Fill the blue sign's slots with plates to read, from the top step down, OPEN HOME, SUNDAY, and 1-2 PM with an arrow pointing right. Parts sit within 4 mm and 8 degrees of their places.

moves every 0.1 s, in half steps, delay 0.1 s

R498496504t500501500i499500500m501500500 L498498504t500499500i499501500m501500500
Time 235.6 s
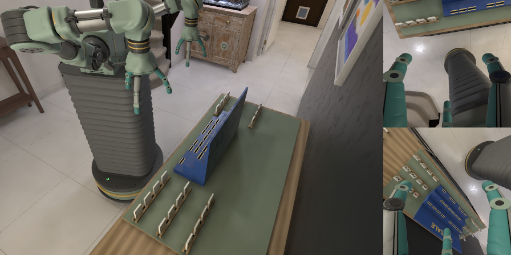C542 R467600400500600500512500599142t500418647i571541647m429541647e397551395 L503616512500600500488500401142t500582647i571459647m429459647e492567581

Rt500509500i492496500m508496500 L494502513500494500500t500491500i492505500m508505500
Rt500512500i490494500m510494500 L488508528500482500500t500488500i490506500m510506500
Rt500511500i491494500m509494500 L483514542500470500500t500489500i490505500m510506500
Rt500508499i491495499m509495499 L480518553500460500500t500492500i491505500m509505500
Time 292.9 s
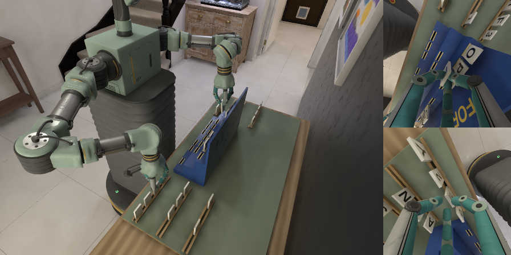C542 R475679370505600497497503600020t500481647i516509646m484509647e407608345 L543646457512599494585493552002t500508646i510493647m494498646e554603527

L488500423
L499504448
L503504469m515503492
L506504485
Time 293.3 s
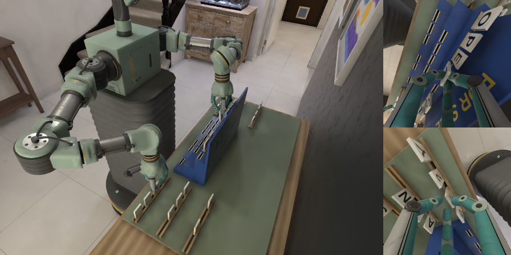C542 R475679370505600497497503600020t500481647i516509646m484509647e408608345 L540646442512599494585492552002t500508646i510493647m494498646e552602512

L506502494
hold
hold
hold
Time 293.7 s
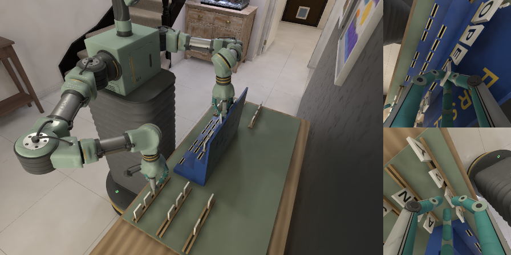C542 R475679370505600497497503600020t500481647i516509646m484509647e408608345 L542647440513599494585492552002t500508646i510493647m494498646e552603510

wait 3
R500496504 L499498507
R503496505
hold
L500498504t499489494i480514486m515502492
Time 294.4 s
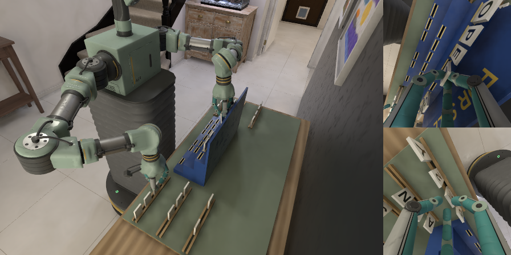C542 R475679370505600497497503600020t500481647i516509646m484509647e408608345 L542647440513599494585492552002t500508646i510493647m494498646e552603511

hold
hold
R499498503 L499500503
R500502504 L498502501502504499500
R500508504 L498506501504508498500
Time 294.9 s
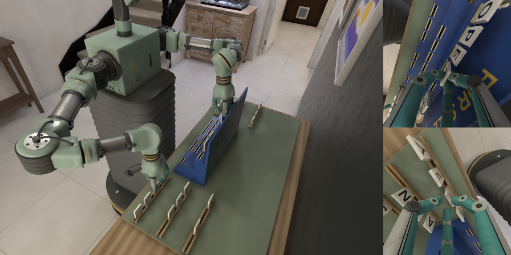C542 R475679370505600497497503600020t500481647i516509646m484509647e408608345 L542647441513599494585493552002t500508646i510493647m494497646e552603511

R500512504 L497508499
R500512504500502500500 L498510501
R500512504 L498510501498502496500
R500512504 L501510502497500495500t499489494i480515486m515501493
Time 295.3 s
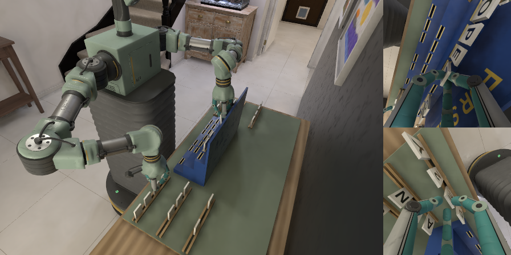C542 R475681370505600497498503600020t500481647i516509646m484509647e409609345 L542649440513599495587491549002t500508646i510493647m494497646e552603510

R499512503 L503508501496500493500
R499512503 L504508500494500489500
R498510501 L506506499493500488500
L506506499493500488500e502500508
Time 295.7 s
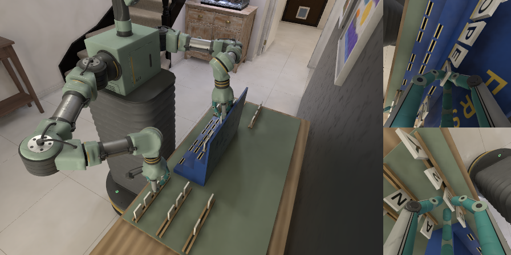C542 R476683370505600497498503600020t500481647i516509646m484509647e409610345 L542651440517598493586488549002t500508646i510493647m494497646e552604510

L506506499494500489500
hold
hold
hold
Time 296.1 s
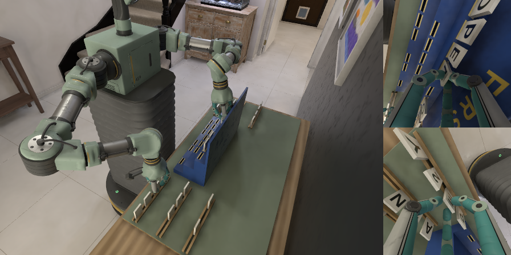C542 R475684370505600497498503600020t500481647i516509646m484509647e409610345 L543651439522597490586485550002t500508646i511493647m494497646e552604511

R499498503 L499498503500500500500
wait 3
Rt500502500m501500500 Lt499489494m513502493
Rt500506500i496498500m504498500 Lt500495497i490507494m507500497
Lt500501500i500500501m500499500
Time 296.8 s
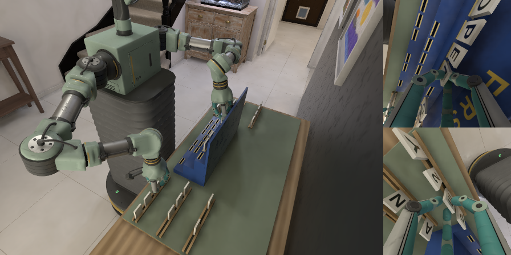C542 R475684370505600497498503600020t500482647i516509646m485509647e409610345 L543651439522597490586486550002t500508646i511493647m493497646e552604511

Rt500506500i496497500m504497500 Lt500502500i501499500m499499500
Rt500506500i496497500m504497500 Lt500502500i502499500m498498500
Rt500506500i496497500m504497500 Lt500503500i502499499m497497500
Rt500500499i501500500m505497500 Lt500508500i505497499m492494500
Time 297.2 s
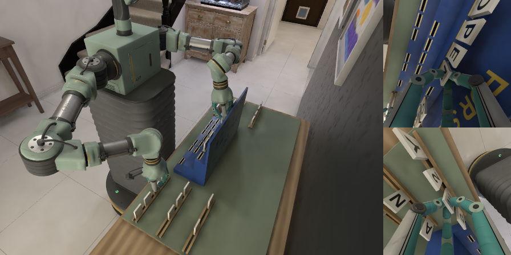C542 R475684370505600497498503600009t500489647i512507647m489506647e409610345 L543651439522597490586485550007t500511646i513492648m492497647e552604511

Rt500499499i501500499m505497500 Lm492494500
Rm506497499 Lt500505500i503499499m494496500
Rt500506498i493496497m505498497 Li500501500m498498500
Rt500511496i487493494m510495493
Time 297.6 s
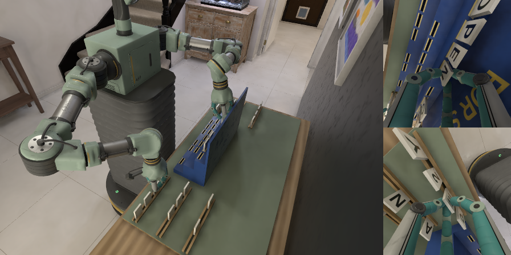C542 R475684370505600497498503600007t500489647i514507647m493503647e409610345 L543652439522597490586485550021t500518646i517490647m484491647e552604511

Rt500515493i481490490m515492489
Ri482490489m515492489
R499488503 L499488503i499500500
R501476502 L500476504
